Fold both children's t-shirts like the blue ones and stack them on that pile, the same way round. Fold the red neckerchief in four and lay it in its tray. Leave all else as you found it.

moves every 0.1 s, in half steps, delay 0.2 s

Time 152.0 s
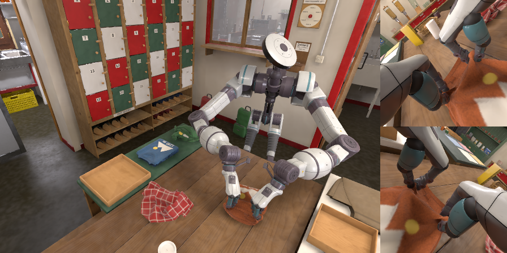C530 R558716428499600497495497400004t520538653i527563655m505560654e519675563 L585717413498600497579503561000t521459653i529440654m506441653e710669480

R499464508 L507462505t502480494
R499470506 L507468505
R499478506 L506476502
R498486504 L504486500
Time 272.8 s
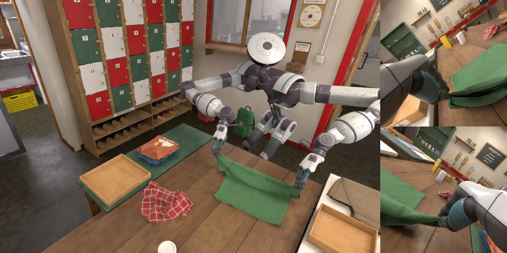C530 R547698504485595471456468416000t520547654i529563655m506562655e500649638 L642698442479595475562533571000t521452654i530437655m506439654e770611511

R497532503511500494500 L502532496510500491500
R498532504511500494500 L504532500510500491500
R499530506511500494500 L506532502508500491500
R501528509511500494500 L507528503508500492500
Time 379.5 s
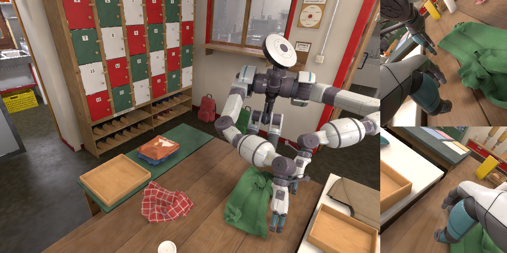C530 R606714399509599495452500412062t521517653i530599655m506600654e560668529 L641712451511599494557499582047t521476653i530408655m506408654e761622489

R473520517496500494500e465522526 L465516520495500496500
R472508519497500497500 L472508520
R479504513 L483504514
R492502508498500499500 L495502507499500497500
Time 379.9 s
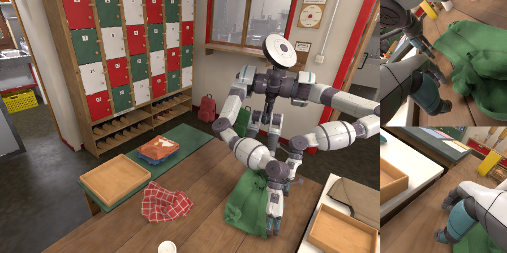C530 R602719400514599492452499412062t521517653i530599655m506600654e557673532 L633717454514599492557499582047t521476653i530408655m506408654e751624484

hold
hold
hold
R497500501 L497500501
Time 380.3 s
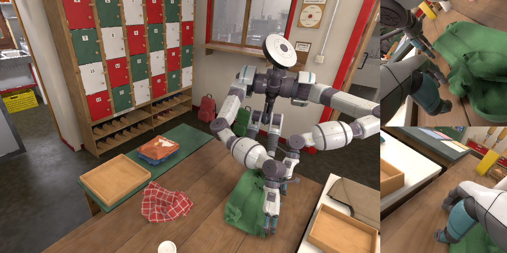C530 R601719402514599490452498412062t521517653i530599655m506600654e553674534 L632717455515598491557499582047t521476653i530408655m506408654e748624482

R493498501 L492500503
R487498505 L485498509
R483496510501500498500 L479498513499500502500
R476496516 L473498517
R473496517 L471498518
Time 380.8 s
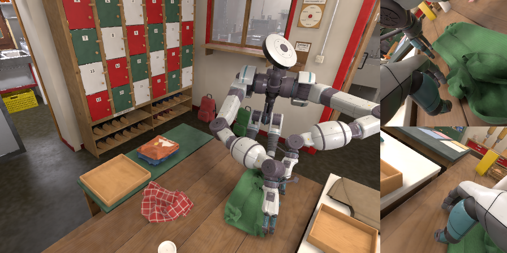C530 R599719402514599490452498412062t521517653i530599655m506600654e552674535 L631717456515598491557499582047t521476653i530408655m506408654e747625482

R473496517 L468496519500502500500
R474496515 L470496520
R473496517 L470496520
R475496518e474496515 L470496520e469496491
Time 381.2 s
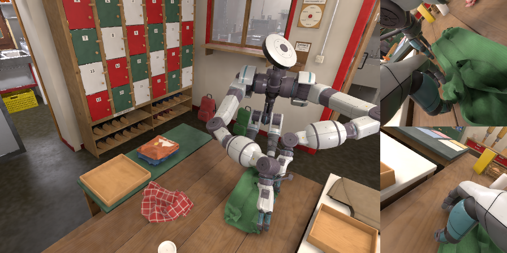C530 R594718405515598491452499412062t521517653i530599655m506600654e547675538 L624716459514599491557499582047t521476653i530408655m506408654e742626480

R474496515 L473496517e469492491
R479496513 L478496515
R487500510 L484498511
R491498505 L491498507
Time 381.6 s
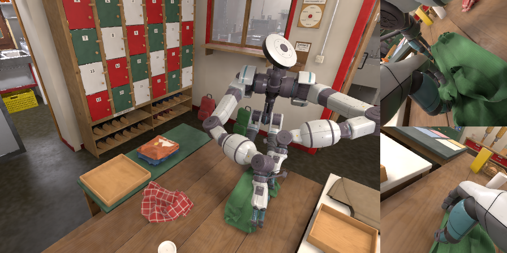C530 R589717409515598490452499412062t521517653i530599655m506600654e542675541 L618715463514599491557499582047t521476653i530408655m506408654e736625478

hold
L499500502
hold
hold
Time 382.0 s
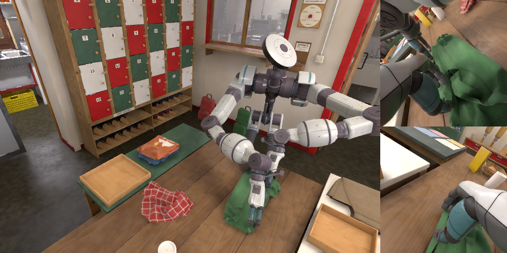C530 R587717410515598491452499412062t521517653i530599655m506600654e540675543 L616715465515598491557499582047t521476653i530408655m506408654e733625477

R503492499t500501500i500498500m500498500 L501490498t500499500i500502500m500502500
R505484498t500505500i500495500m500495500 L501478498t500495500i500505500m500505500
R506468496t500508500i500491500m500492500 L506460496t500492500i500509500m500508500
R506458496t500511500i500489500m500490500 L511448494t500489500i500511500m500510500e521468507
R503452499503496503500t500511500i500489500m500489500 L519450491502500505500t500490500i500505500m500505500e540472513
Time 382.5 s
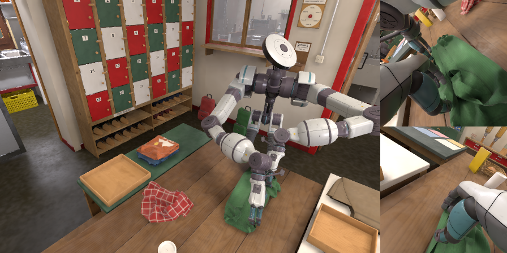C530 R587715410515598491452499412059t521518653i530597655m506598654e540675542 L616713465514599491557499582044t521475653i530410655m506410654e734624477

R497458503505494509500t500510500i500494500m500494500 L532460487507502509500t500497500i500505500m500505500e559484521
R483462510507492514500t500503500i500495500m500495500 L553472484510502513500t500497500i500504500m500504500e584494532
R471470518509490515500t500503500m500496500 L569478482510502513500t500500499i500502500m500501500
R460472522507490514500t500502499i500496499m500498500 L575482482508502512500t500495499i500504499m500502499
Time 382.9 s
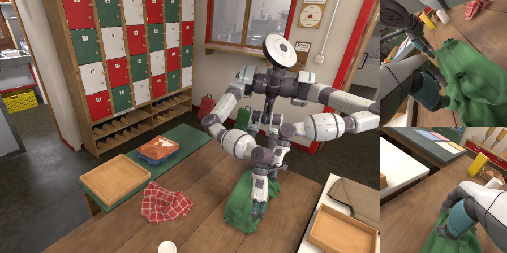C530 R587706410512599493454499411034t521530653i530585655m506586654e540670540 L620703463511599492558500582024t522464653i530419655m506419655e741619480

R458484526508490512500t500501500i500499500m500499500 L572490485508502512500t500499500i500501500m500501500
R463490519505494509500t500501500m500499500e474482510 L555496489507502509500i500502500
R477496514505496504500 L536498492t500497499i500503499m500502499e545500526
Rt500501500 L518500495t500501500i500499500m501500500e517496512
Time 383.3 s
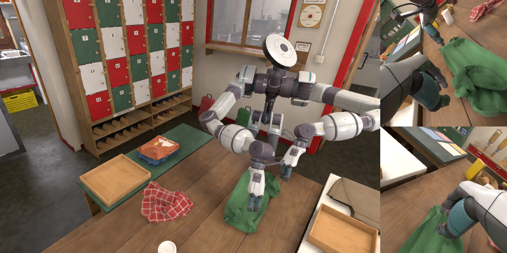C530 R579701414502600498460499408028t521533653i530581654m506583655e535665542 L634699460502600498559500581018t522461652i530423654m506422654e762621489

R495500502502500501500 Lt500500501m500500501e507496503
Lm500499501
hold
R500492496
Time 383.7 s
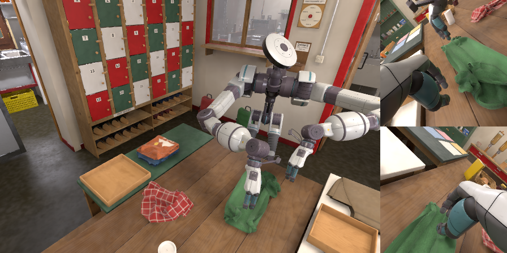C530 R576700416500600500462500408028t521534653i530582655m506582654e533663543 L639699459500600500560501580018t522461653i530423654m506422654e768621493

hold
R508502497t500497500i500503500m500503500 L496502500
R517502490500498500500t500494500i500507500m500507500 L486502498
R535506480497496501500t500491500i500510500m500510500 L469504495499500502500
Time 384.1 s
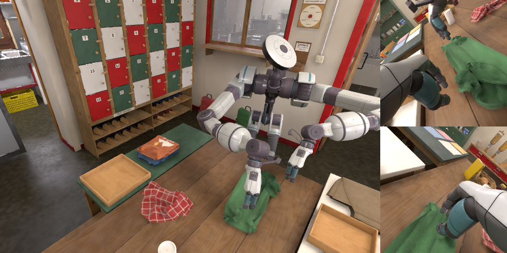C530 R576700416500600500461500408028t521534653i530582655m506582654e533664543 L639699459500600500560500580019t521462654i530422655m506422655e768621493

R555514469497494501500 L451508492
R563524466497494501500 L445514492497500503500
R555532469495492502500t500498500e538510477 L452522490e455508474
R537540479495494502500e524514491 L467532495497500503500e469510482
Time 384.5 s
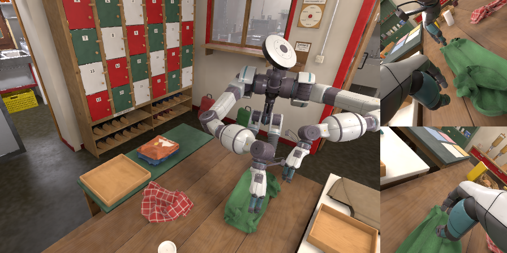C530 R583702412500600499464499407044t521526653i530591655m506591654e538665539 L633700458499600500560501580019t521462654i530422655m506422655e762621489

R519542491496496500500e512518498 L483536499
R503538499 L497536501
R499528502 L502530501
R499518502 L500518500
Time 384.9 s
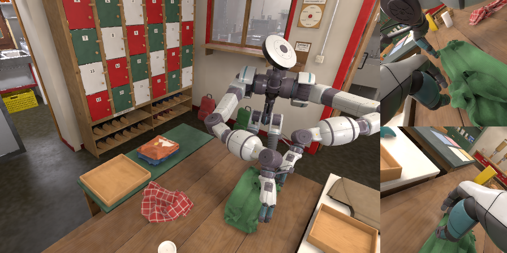C530 R592709408499600497468497405047t521524653i530592655m506592655e544667536 L625706457498600498559503580019t521461654i530422655m506422655e755624485

R500508500
hold
hold
hold
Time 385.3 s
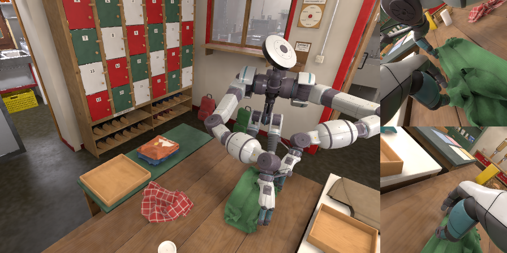C530 R592714408499600497468496405047t521524653i530592655m506592655e544670537 L626710457498600498559503580019t521461654i530422655m506422655e754626485

R499504502 L500508500
R497514503 L500522500
R494522504 L500532500
R494522504 L499534502
R496522505 L499534502
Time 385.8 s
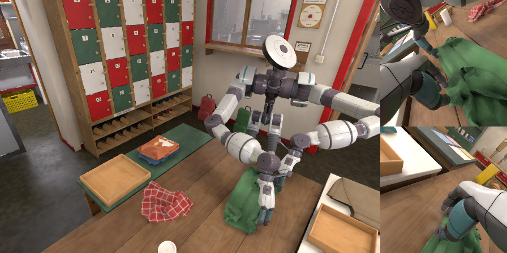C530 R591715408499600496468496405047t521524653i530592655m506592655e544670537 L626712457498600497559503580019t521461654i530422655m506422655e754628485

R495522507 L498534499
R496518505 L500528500
R497510501 L500516500
R500506500 L499506502
